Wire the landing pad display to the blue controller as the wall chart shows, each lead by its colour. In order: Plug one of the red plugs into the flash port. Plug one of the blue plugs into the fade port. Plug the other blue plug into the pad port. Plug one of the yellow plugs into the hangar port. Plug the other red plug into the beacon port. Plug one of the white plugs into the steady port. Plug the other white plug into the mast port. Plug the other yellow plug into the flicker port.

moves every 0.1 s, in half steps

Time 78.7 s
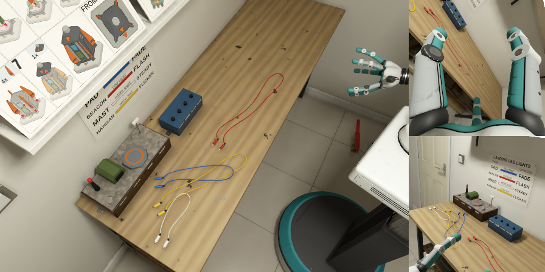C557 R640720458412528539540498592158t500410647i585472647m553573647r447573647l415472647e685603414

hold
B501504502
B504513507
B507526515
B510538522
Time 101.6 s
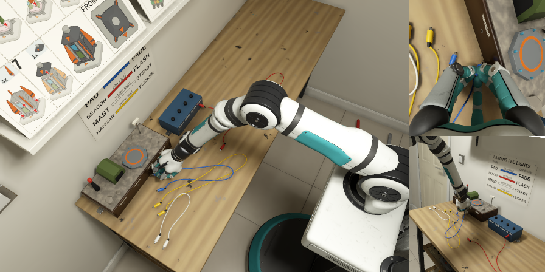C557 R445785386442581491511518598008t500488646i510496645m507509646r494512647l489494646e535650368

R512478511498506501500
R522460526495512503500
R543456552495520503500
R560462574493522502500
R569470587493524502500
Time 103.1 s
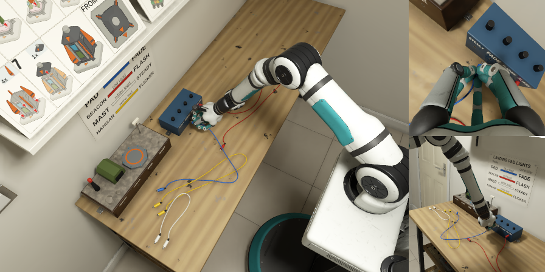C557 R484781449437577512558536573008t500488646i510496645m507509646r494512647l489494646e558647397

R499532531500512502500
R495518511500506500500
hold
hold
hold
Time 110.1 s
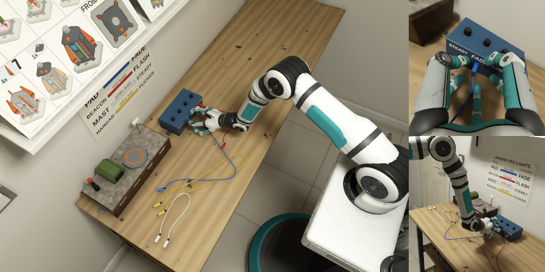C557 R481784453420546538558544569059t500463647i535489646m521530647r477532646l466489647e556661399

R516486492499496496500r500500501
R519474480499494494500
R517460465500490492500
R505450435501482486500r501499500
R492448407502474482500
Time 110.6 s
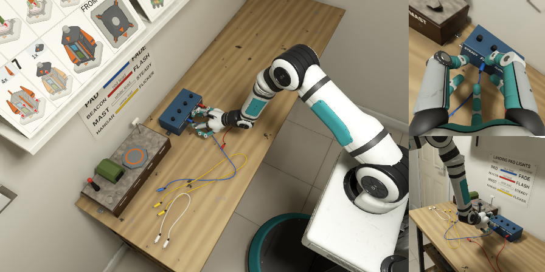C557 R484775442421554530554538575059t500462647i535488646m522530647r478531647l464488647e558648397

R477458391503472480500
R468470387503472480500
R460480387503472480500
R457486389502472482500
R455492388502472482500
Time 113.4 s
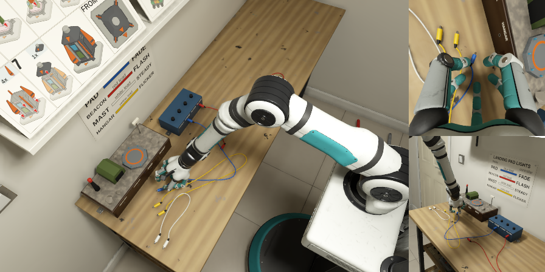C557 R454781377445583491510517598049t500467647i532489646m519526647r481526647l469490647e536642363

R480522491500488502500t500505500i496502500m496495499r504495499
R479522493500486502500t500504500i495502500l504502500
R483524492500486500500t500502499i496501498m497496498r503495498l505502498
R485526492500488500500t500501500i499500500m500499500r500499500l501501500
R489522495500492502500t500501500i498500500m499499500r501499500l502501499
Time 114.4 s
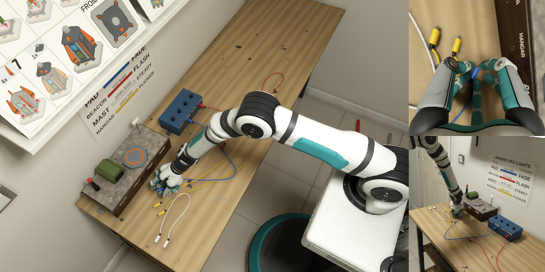C557 R446793373446582483495518598031t500477647i523493647m514520646r486519646l478493646e531656364

hold
R504500501t500502500i498501500m499498500r500500501l501501501
R506504501t500506500i495502500m497496500r502497501l504502501
R508506502t500509500i492503500m495493500r504494501l507503500
R508508502t500506500i490503500m494491500r505492501l505502500
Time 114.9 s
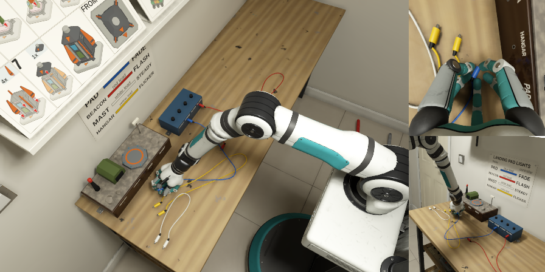C557 R446793373446582483495518598025t500480647i520494647m512517647r489517646l482493647e531656364

R506508501t500506499i494502499m497495499r502495500
R506506499i496501499m498497499r499499500
R506506499t500505498i495501497m497496497r501495497l504504498
R506508499t500504498i494502497m496495497r501494497l505504498
Rt500504498l504504498
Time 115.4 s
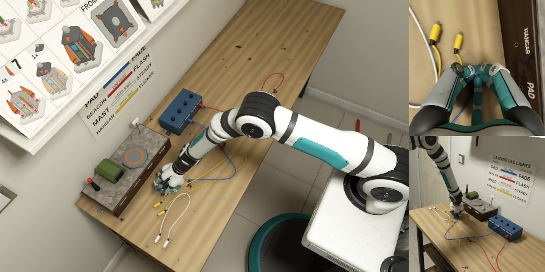C557 R447795374446582483495518598009t500488646i512496646m508510646r495512645l489493645e531657364

hold
R504508501
hold
R506508499
hold
R506502499
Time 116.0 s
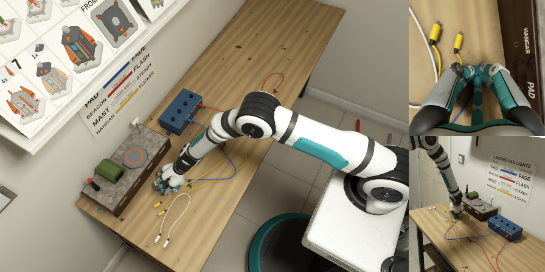C557 R447795374446582483495518598008t500488646i511496646m508509646r495511645l489493645e531657364

R506494499
R504484499r501495498
R504472501
R502464500
R504464501
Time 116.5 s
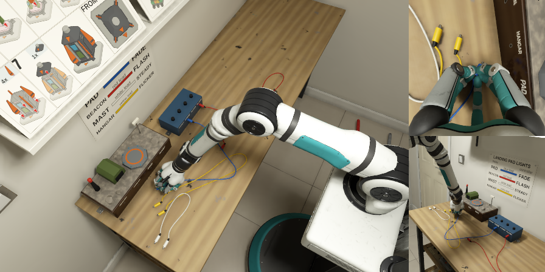C557 R447791374446582483496518598008t500488646i510496645m507509646r494512646l488494646e532652364

R502468499
R502474500
R502484500
hold
R504496501
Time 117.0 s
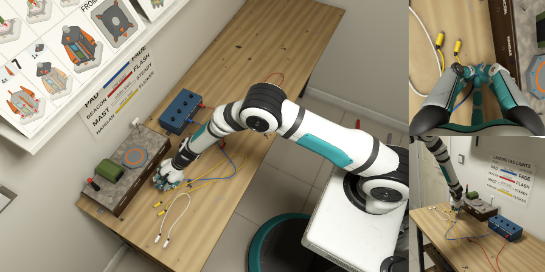C557 R447785374446582483495518598008t500488646i510496645m507509646r494512646l488494646e534648364

hold
hold
R501490502503510497500
R500484508506524493500
R500484516508538492500
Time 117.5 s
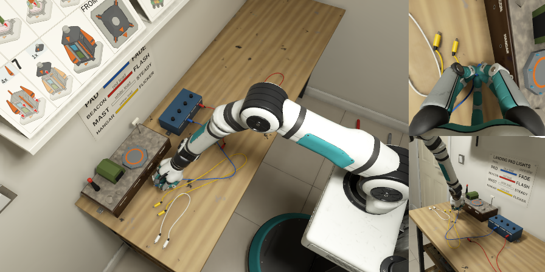C557 R447784374447584487501516599008t500488646i510496645m507509646r494512646l488494646e534646362

R500492525511548490500
R497496530513552491500
R496502532514552493500
R497508530513550499500
R495508528514546503500
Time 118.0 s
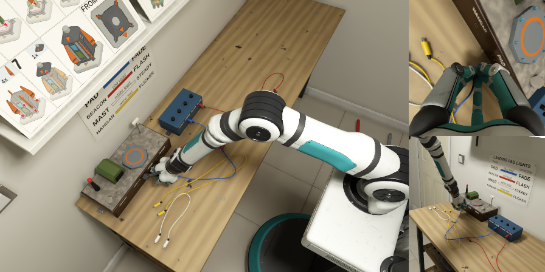C557 R446783383455587521549505587008t500488646i510497645m507509646r494512646l488494646e531646355

R492508523513536505500
R495508513509526504500
R498504508506514501500
R500500502502504500500
hold
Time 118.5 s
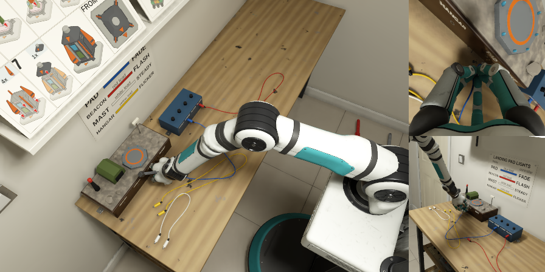C557 R444785387459584535565500576008t500488646i510497645m507509646r494512646l488494646e529650351

R504498499
hold
hold
R497498503
R492496508
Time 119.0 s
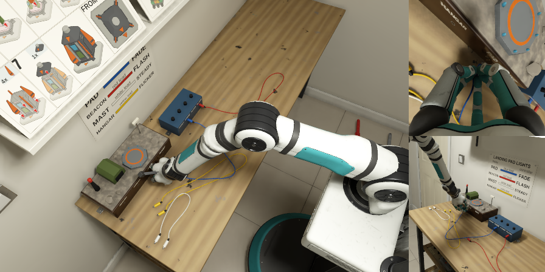C557 R444785387459584535565500576008t500488646i510497645m507509646r494512646l488494646e529650351

R489498510
R490498508
R492498506501500502500
R494496507502500507500
R499496504506502510500
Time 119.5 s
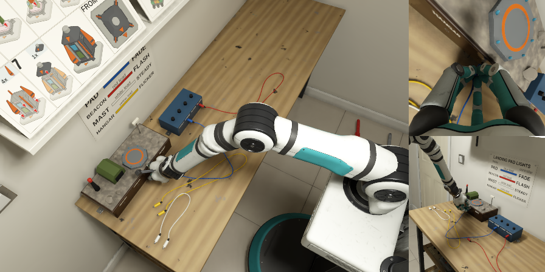C557 R441785389457583536565501576008t500488646i510497645m507509645r494512646l488494646e529652352

R501496502507502512500
R502498500509500515500
R501498502508500516500
R502498500511500521500
R502498500516500529500
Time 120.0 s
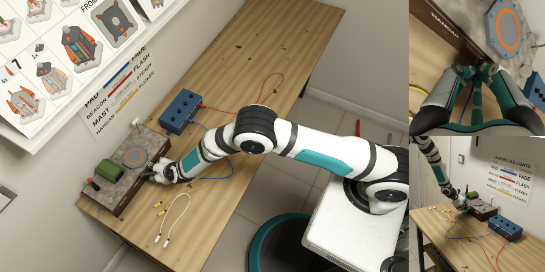C557 R441785389447573543566503575008t500488646i510497645m507509645r493512646l487494646e528653351

R502498500517498531500
R502498500515498530500
R502500500515500530500
R502500500515500530500
R500498500511500521500
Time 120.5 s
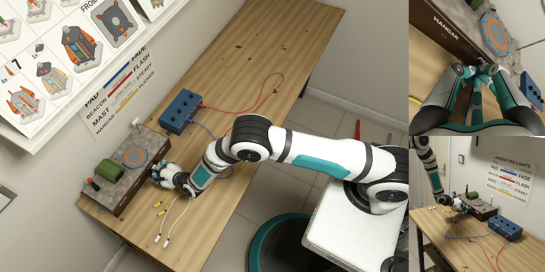C557 R441785389432553550564509577008t500489646i510497645m507509645r493512646l487494646e526660349

hold
hold
hold
R501496506
R500496508t500505497i493502495m495493495r505490494l510505494
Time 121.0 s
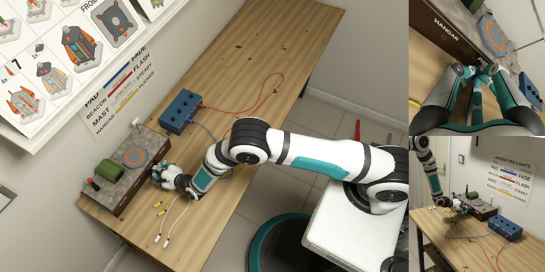C557 R441785389428547552563510577008t500489646i510497645m507509645r493512646l487493646e526662349

R496496509t500506497i491503495m494492495r506489494l511506494
R494496509t500506497i491503495m495492495r506489494
R489496510t500506497m495493495l511507494
R487496511
R485494513
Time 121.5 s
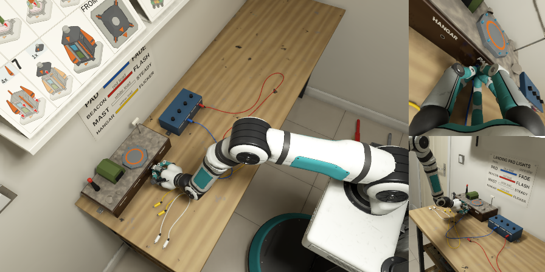C557 R441786389429547552563510577006t500490645i509497645m506508645r494512646l487493646e526663349

R485494513
R489496510
Rm495493495
hold
hold
R501494504t500503498i495502496m497495496r503492495l508506495
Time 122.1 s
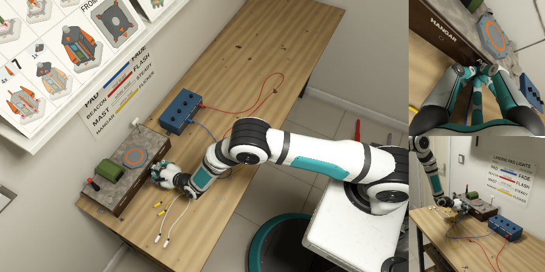C557 R440786390429547552563510577006t500490645i509497645m506508645r494511646l487493646e526663349

R508494500t500491501i507498500m505506500r496503499l495502499
R511496497t500477502i521493502m513518502r487515500l482497500
R514496495t500473502i525492502m515521502r484519501l478496500
R515496496t500482501m512517502r484519502l479495501
R514494495r488514501l489497501
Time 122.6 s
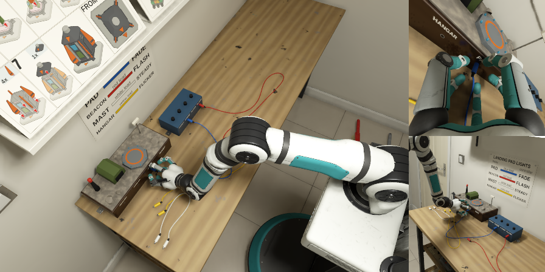C557 R442785389428546552563510577056t500463647i533489646m520528647r478530647l466489646e526662349

R512490493499500498500t500498499r497504500l496499500
R515486489497500495500r501499500
R522474485497498495500
R528462478500496492500
R527458472504492474500r501499500
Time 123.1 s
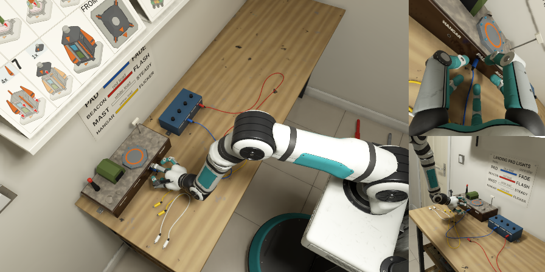C557 R448779384431552550562507578060t500462646i535488646m522530647r477531647l464488646e527653347

R525462467507484454500
R520470468505478448500
R517480471498474448500
R512486474492470457500
R510488476486468464500
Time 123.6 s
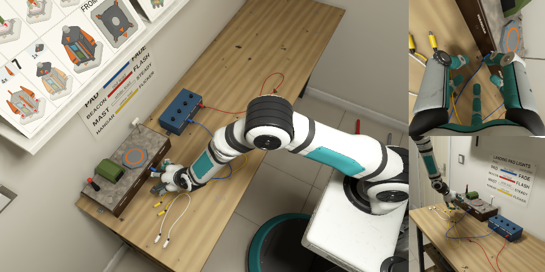C557 R452774376449578536539484591059t500462646i536488646m522530647r478531647l464488646e533637345

R507490481486470474500
R503492486489478487500
R506496491489484493500
R506498491489486493500
R506498493491486494500
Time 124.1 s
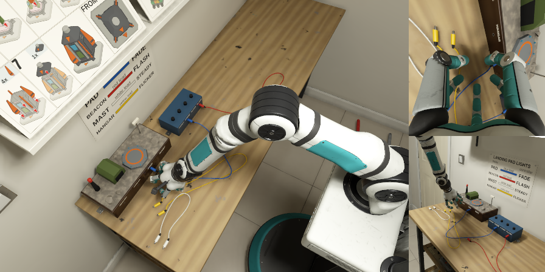C557 R453773372453586519521490597059t500462646i536488646m522530647r478531647l464488646e536633348

R507498496491486494500
R507498496491486494500
R506500493491484496500
R506500491488482499500
R506500491487480501500
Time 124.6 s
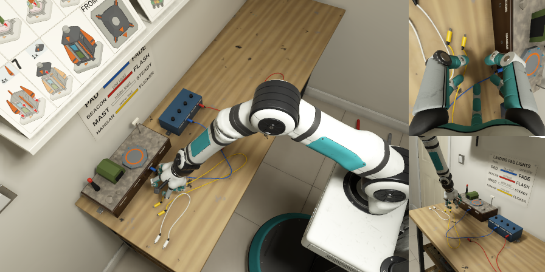C557 R454774369456590505507498600059t500462646i536488646m522530647r478531647l464488646e537633352

R504500491487480503500
R506502491487480501500
R507504489485476501500
R505508487482470508500
R505512487481470512500
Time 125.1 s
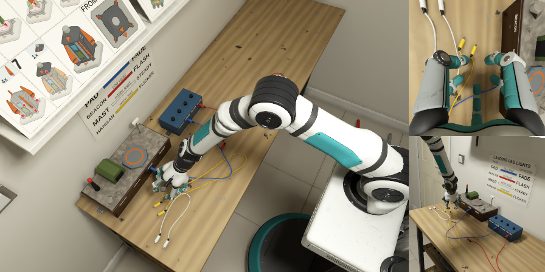C557 R454775365454586480482512597059t500462646i536488646m522530647r478530647l464488646e537635358

R503518488485480511500
R502518490490488506500
R502510492
hold
hold
hold
